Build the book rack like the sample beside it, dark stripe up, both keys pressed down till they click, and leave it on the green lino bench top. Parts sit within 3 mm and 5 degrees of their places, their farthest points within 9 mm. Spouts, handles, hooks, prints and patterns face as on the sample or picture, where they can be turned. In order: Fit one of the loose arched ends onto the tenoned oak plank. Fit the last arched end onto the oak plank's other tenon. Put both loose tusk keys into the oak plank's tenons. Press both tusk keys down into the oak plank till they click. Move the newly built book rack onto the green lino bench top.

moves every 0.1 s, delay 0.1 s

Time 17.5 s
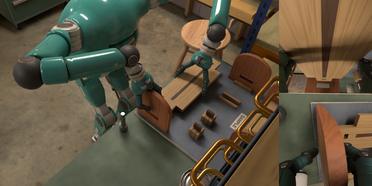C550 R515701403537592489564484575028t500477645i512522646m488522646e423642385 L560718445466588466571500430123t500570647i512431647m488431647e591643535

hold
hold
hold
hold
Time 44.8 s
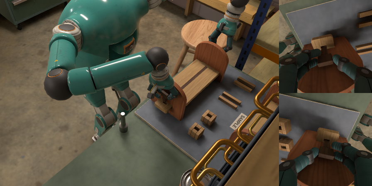C550 R527697410520596519414508550026t500478646i512520646m488523647e443652383 L590698475482596480551492414026t500523646i512482646m488478647e589642560

R500500499500500499500
Li500499500
R500500500
Lm500502500
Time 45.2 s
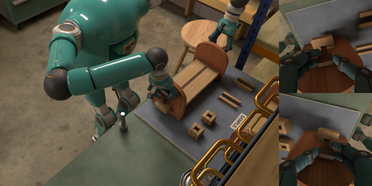C550 R527697410521596519414509550025t500479646i512519646m488523647e443652382 L590698475482596480551492414026t500523646i512482646m488478647e589642560

R501501501500499501500 L499501500499499500500
R502503502 L498503500498499500500i500501500m500503499
R503505502499498501500 L498506500497499500500
R503507502499498501500 L497508499497499500500
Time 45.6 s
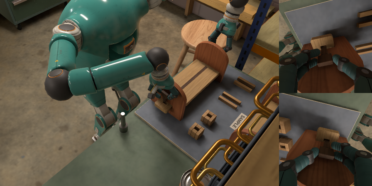C550 R527697411520596519413508549025t500479646i512519646m488523647e444652383 L589699475482596479552491415026t500523646i512481646m488477647e589643561

R502508502499498501500 L498508499
R501508501 L499508500
R500509501499500501500 L499509500501500499500i500499500
R500509501t500502499 L499509499m500502500
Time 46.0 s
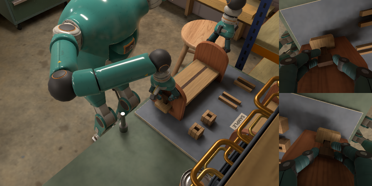C550 R528700411518597518412508547025t500479646i512519646m488523647e446654383 L588702475482595476553489416026t500523646i512482646m488478647e589644563

R501507501499500501500 L500507499501500499500
R501506500e502498500 L500505500
Rt500504499i500499500m500495499 L500503500m500503499
Rt500505499i500498500m500494499
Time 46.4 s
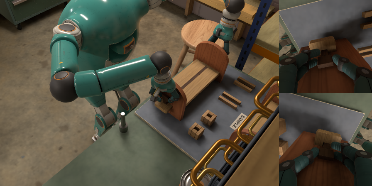C550 R528704411516597517412507547025t500479645i512519646m488523647e447654383 L588705475483596477553489416026t500523646i512481646m488477647e589644562

Rt500506498i500498499m500493498
Li500501500
Rt500503499m500496499
Rt500501500i500501501m500498500 Lt500499500i500501500m500501500
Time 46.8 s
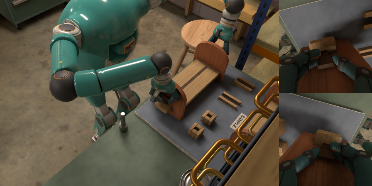C550 R528704411517597517412507547023t500480645i512517645m488523647e447654383 L588705475483596477553489416026t500523646i512481646m488478647e589644562

R500499500t500499500i500502501m500501500 L500499500t500501500i500499500m500499500
R500498500t500497500i500503501m500502500 Lt500502500i500497500m500498500
R500498500t500496500i500504500m500503500 L500498500t500504500i500495500m500496500
R499496500501499498500t500496500i500504500m500503500 L500496500499501501500t500504500i500495500
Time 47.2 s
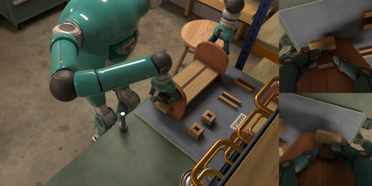C550 R528703411516597517412507547027t500478645i512519646m488525647e447654383 L588705475483596477553489416029t500524646i512481646m488476647e589644562

R499493500503499496500m500502500 L500493500497503502500t500502500i500495500m500498500
R499489499505498493500t500498500i500502500m500499500 L501489501495505504500
R498487499506497491500m500499500 L501486501494506506500
R498489499506497492500 L501488500495505505500
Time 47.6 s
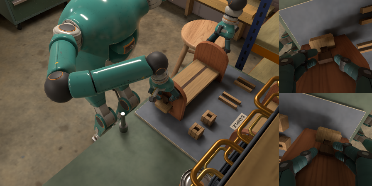C550 R528700411523595522411511545033t500475645i512523646m488527647e443654382 L588701475478594473549487414035t500526646i512476646m488474647e589645563

R499492499504498495500t500499500i500502500 L500492500497503504500t500501500
R500496500502499498500 L500496500
hold
hold
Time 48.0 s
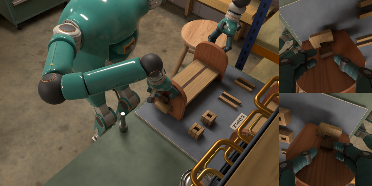C550 R528697411529592527411515544034t500474645i512524646m488526647e438655381 L588698475472592471546486412035t500526646i512475646m488474647e588645565

Rt500503501i500497501m500495500 Lt500496500i500503501m500505500
R500501500t500504501i500496501m500494500 Lt500495500i500504501m500506500
Rt500504500i500496500 L500501500t500495500i500505500
Rt500506500i500494500m500494500 L500501500500501500500t500495500i500506500m500506500
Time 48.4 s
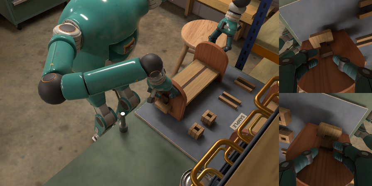C550 R528697411529592527411515544028t500477646i512522647m488522647e438655381 L588698475472592471546486412029t500523646i512477647m488478647e588645565

Rt500504499i500497499m500497499 Lt500495500i500506500m500505500
Rt500513496i500490497m500490497 Lt500492498i500507498m500507498
Rt500503499i500497499m500497499 Lt500498500i500502500m500502500
Rt500511496i500491497m500491497
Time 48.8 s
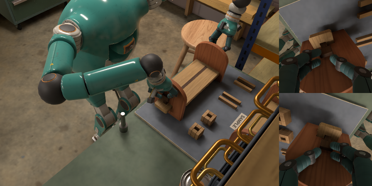C550 R528697411529592527411515543013t500485644i512515645m488515645e438655381 L588698475472592471545486412015t500516645i512484646m488484646e588645564

Rt500496502i500503501m500503501
Rt500504499i500497499m500497499 L501501499
R500501500t500494503i500504502m500504502
R499502500 L501501499
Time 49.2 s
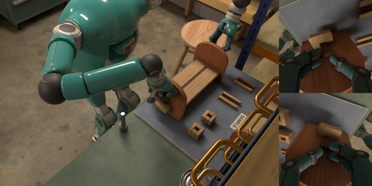C550 R528697411529592527411515543009t500487644i512513645m488513645e438655381 L589699475472592471545486412017t500517645i512483647m488483647e589645564

R499502500501500499500 L501502499499500500500
R500501500
R500501500 L500502499
R500502500 L500503499
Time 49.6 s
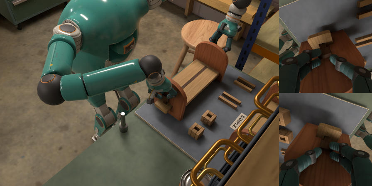C550 R527698411530591528411515544015t500483646i512516646m488516646e437656381 L589699474472591470545485412017t500517645i512483647m488483647e589645564

R500504500 L501504499
R500506500 L500506500
R501509500 L499508500
R501510500m500501501 L498509501
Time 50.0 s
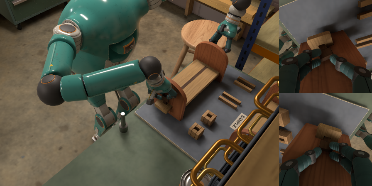C550 R527699411530591528411515544015t500483646i512516646m488515646e437657381 L589701474472591470545485412018t500518646i512483647m488483647e589646564

R501510501m500502501 L498510501t500499500
R501509501 L498510501
R501509501m500500499 L498510501
R500511500m500501500 L499510500
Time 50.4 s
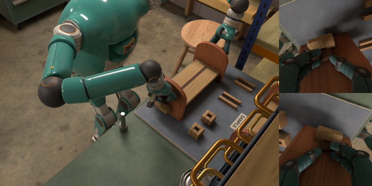C550 R528703411530591528411515544015t500483646i512516646m488516646e437658381 L588705475472591470545485412017t500517645i512483647m488483647e589647564

R500513500t500499500m500501501e501501500 L500511499m500501499
R501513500m500503502 L500512499
R501514500m500504503 L500513500t500501501m500503499
Rm500506504
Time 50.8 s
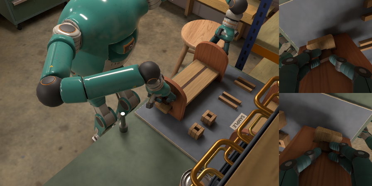C550 R527704412531591528412516544014t500482645i512516646m488512644e437658381 L588706474473591468545483413017t500516644i512483647m488481647e589647565

Rm500507504 Lt500500501i500503499
Rt500504499i500497499m500504503 Lt500497499i500505498m500506498
Rt500507498i500495499m500502502
Rt500508497i500495498
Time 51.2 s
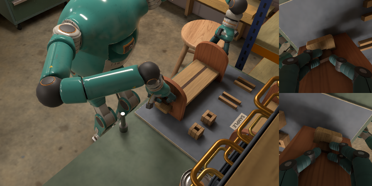C550 R527705412531591528412517544013t500482645i512515646m488511643e437659380 L588706474473591468545483413016t500516644i512486646m488482647e589647565

Rt500508497i500496498m500501502 L500507500t500497500
Rt500504499i500499500m500503503 L500502500e500496496
R501512500 L501496499m500505499
Ri500501501m500503503 L502490498
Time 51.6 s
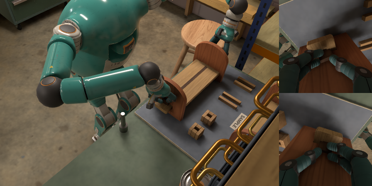C550 R528705412531591528412517544010t500484644i512511645m488511642e437659380 L588706474473591469545484412015t500516644i512488645m488482647e589647565

L504491495
L506497494t500503502i500496502m500499501
L504503496m500498501
L502506498
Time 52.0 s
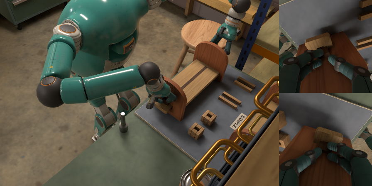C550 R528705411531591528412517544010t500484644i512511645m488511642e437659380 L589704473472591470545485412012t500515644i512487646m488485646e589646563

L501508500i500498500
L499510501t500502501
L499510501m500497501
R501501499500500500500 L502501499t500502500
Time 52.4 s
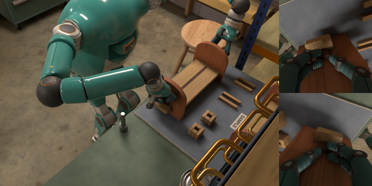C550 R528705412531591528412517544010t500484644i512511645m488511642e437658380 L589705474472591470545485412014t500516645i512484646m488488644e589646563

Lm500493503
Rt500504499m500502502 Lt500502500m500493503
hold
Lm500495503
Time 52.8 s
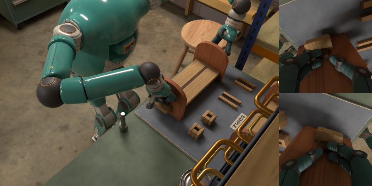C550 R528704411531591528412517544008t500486644i512511645m488512644e436658380 L589705473472591470545485412016t500517645i512484646m488485646e589646563

Rt500499500i500502500m500503502 L500502499m500495503
Rt500497501i500503501m500505502 Lt500501501m500494503
Ri500503501 L500503499
Ri500503501 L500505499
R501503500 L499508500
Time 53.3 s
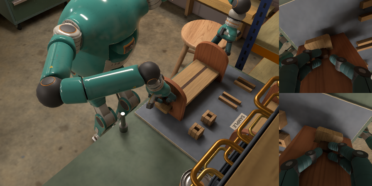C550 R528704411531591528412517544011t500485645i512514646m488512644e436658380 L590705473472591470545485412016t500517645i512484646m488484647e589646563

Rt500501500i500501500m500504502 L498511501
Ri500499500 L498514501t500502501
Rt500502500m500503502 L498516500m500493503
Rt500500501m500504502 L499517500
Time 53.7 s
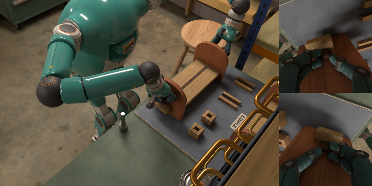C550 R528704411531591528412517544012t500485645i512515646m488512644e437658380 L589705474472591470546485412015t500517646i512484646m488486645e589647563

Rt500499500i500501500 L499517499m500490505
Lm500488506
Lm500486507
Lm500485507
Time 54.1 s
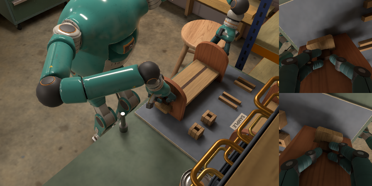C550 R528704411531591528412517544012t500484645i512515646m488511644e437658380 L589706474472591469546485412014t500517646i512484646m488489643e589647564

Lm500484508
R502502499t500501500i500499500m500503502 L500515498m500483508
R501496499 L500509498m500481509
R501490499 L500502498t500502500m500480509
R501485499t500498501i500501500m500504502 L500496498m500479509
R501484499 L498493500m500480507
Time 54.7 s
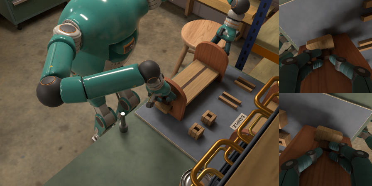C550 R528702411531591528412517544012t500485645i512515646m488514645e437658381 L589705474472591470546485412015t500517646i512484646m488486646e589647564

R500489500 L497494501
Lm500495500
Rt500499500 Lm500511495
Rt500498500 Lm500514494
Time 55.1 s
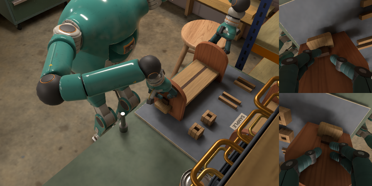C550 R528698411531591528412517544015t500484645i512516646m488516647e437656381 L588703474472591471545486412025t500518645i512484646m488468653e589646564

Lm500511495
Lm500506498
hold
R500502500
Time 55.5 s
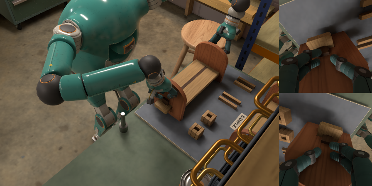C550 R528698411531591528412517544016t500483645i512516646m488516647e437656381 L588703474472591470545485412018t500518645i512484646m488483647e589646564

Rt500499501 Lt500500501
hold
hold
hold
R499493499500503502500t500491500i500508500m500507500 L500495503501498500500t500508500i500493500m500493500
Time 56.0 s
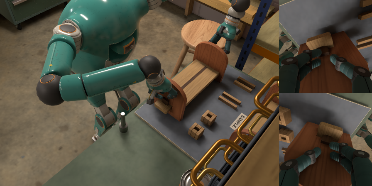C550 R528698411531591528412517544016t500483646i512516646m488516647e437656381 L588703474472591470545485412017t500518646i512484646m488484647e589646564

R498483497500506505500t500480500i500516500m500516500 L499488507502496500500t500519499i500484500m500484500
R497468496499511508500t500476499i500524500m500523500e508479506 L498476515504493500500t500524499i500477500m500477500
R498458497498514511500t500475499i500527500m500527500e514472509 L498466521506490500500t500526499i500473500m500473500
R507458508497513510500t500475500i500528500m500528500e527470513 L498462523507488500500t500525500i500472500m500472500
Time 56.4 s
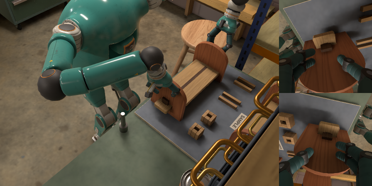C550 R527688410527593524417510554053t500463646i512533647m488533647e439652382 L588695478475593472552489415053t500537646i512467647m488467647e588645566

R519466520497509509500t500475500i500527500m500529499 L498464523507489500500t500526500i500472500m500471500
R531479532496506507500t500473500i500524500m500524500 L499472516505492500500t500528499i500471499m500471499
R538494540496504505500t500476496i500524496m500524496 L500484510503495500500t500526495i500473495m500473495
R540506542496503504500t500484496i500520495m500519495e551491526 L500494504502498500500t500516496
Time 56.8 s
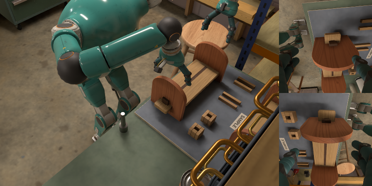C550 R536676420517597517423502564117t500431646i512565647m488566647e454641389 L587681486479595476564495423121t500570646i512432647m488432647e585643571

R538513541496503504500t500491497e548493529
R532526535496503504500t500494498e540501525 Lt500505498
R526538528496503504500t500496498i500502499e534510520
R519545521496502504500t500499499e528516515 Lt500501500
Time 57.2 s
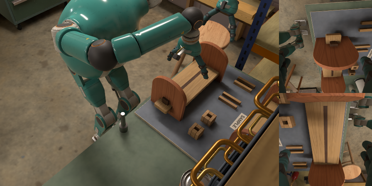C550 R551684436511599510426501568126t500418642i512581643m488581643e475639400 L587681487479595477565496424127t500582642i512420643m488419643e585642571

R515546516497502503500e523519511 Lt500499500
R510536511498502502500e515513508 Lt500499500
R506522506e510509505
R502510503499500500500e504504502
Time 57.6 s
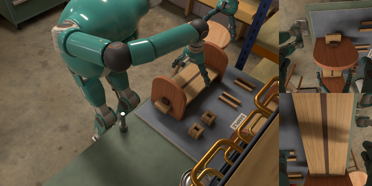C550 R557701442507600506428501570126t500417641i512581642m488581642e485645406 L587681487479595477565496424127t500582641i512419643m488419643e585642571

hold
hold
hold
hold
hold
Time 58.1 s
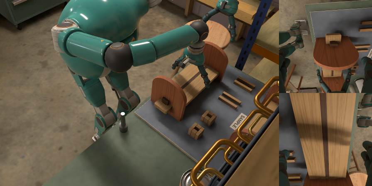C550 R557703442507600505428501570126t500418641i512581642m488581642e486646406 L587681487479595477565496424127t500582641i512419643m488419643e585642571

R500498500
hold
hold
hold
R500506499
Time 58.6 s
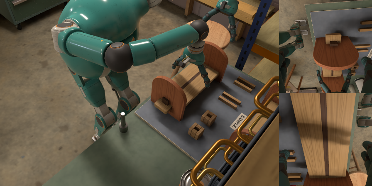C550 R557702442507600505428501569126t500418641i512581642m488581642e486646406 L587681487479595477565496424127t500582641i512419643m488419643e585642571

R500512500
R500521500 L500500500
R499526500501500500500
R499521500
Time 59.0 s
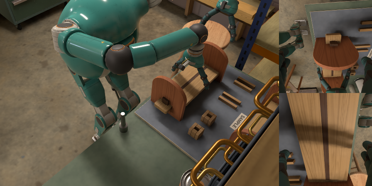C550 R557707442507600505428501569126t500418641i512581642m488581642e487649406 L587681487479595477565496424127t500582641i512419643m488419643e585642571

R500512500
hold
hold
R500500500
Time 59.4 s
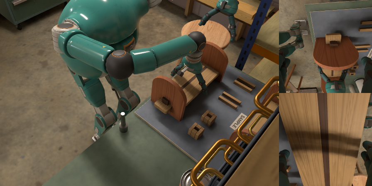C550 R557713442507600506428501570126t500418641i512581642m488581642e487653404 L587681487479595477565496424127t500582641i512419643m488419643e585642571

hold
Rt500505503i500497502m500496502
Rt500506504i500496503m500496503
Rt500506503
Rt500504502i500495503m500496503
Rt500503501i500493502m500493502
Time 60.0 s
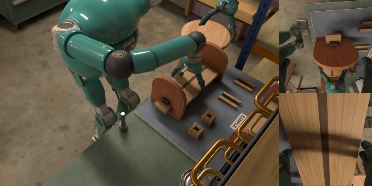C550 R557713442507600506428501570126t500423645i512578645m488578645e487653404 L587681487479595477565496424127t500582641i512419643m488419643e585642571

Ri500493501m500492501
Rt500502500
Rt500503500i500499500m500500499
Rt500503500i500501500m500501500
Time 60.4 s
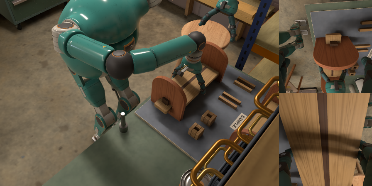C550 R557713442507600506428501570126t500426646i512571646m488571646e487653404 L587681487479595477565496424127t500582641i512419643m488419643e585642571

Rt500505502i500494502m500493502
Rt500518505i500482504m500482504
Rt500532506i500470505m500471505
Rt500537505i500468504m500470504
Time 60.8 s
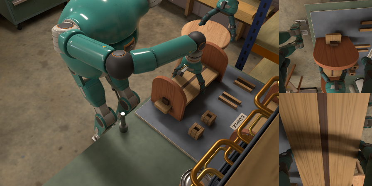C550 R557713442507600506428501570124t500429646i512569647m488569646e487653404 L587681487479595477565496424127t500582641i512419643m488419643e585642571

R500497500t500538504m500470504
R500493500
R500484500e499490502
R500475498i500469504e497486502
R496474490e494486499
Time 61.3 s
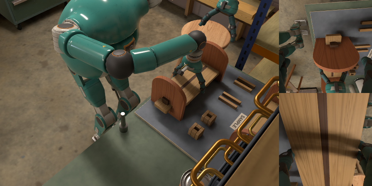C550 R557711442507600506428501570122t500430646i512569647m488569647e487651405 L588681487479595477565496424127t500582641i512419643m488419643e585642571

R493475480
R488481466
R485486456500501500500
R482492450e473501479
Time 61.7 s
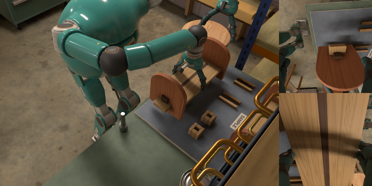C550 R554701434507600506428501569122t500430646i512569647m488569647e481647401 L588681487479595477565496424127t500582641i512419643m488419643e585642571

R481492449500501500500e472499481
R478492450e472500482
R475493451e469500483
R471495453500501500500e468500484
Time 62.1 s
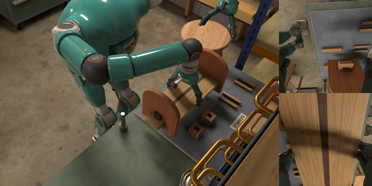C550 R546699412507600506429501571122t500430646i512569647m488569647e469648392 L587681487479595477565496424127t500582641i512419643m488419643e585642571

R468497456e466502485
R465497458e464500487
R464497459499501500500e463500489
R463498458e465501491
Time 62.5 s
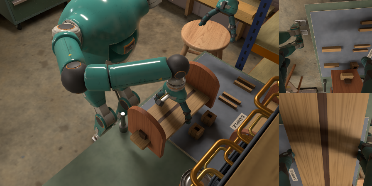C550 R534698395507600506430500571122t500430646i512569647m488569647e453648386 L587681487479595477565496424127t500582641i512419643m488419643e585642571

R464498458e466503493
R464498458500501501500e469504495
R464497459e472501497
R465501461500501500500e473502498
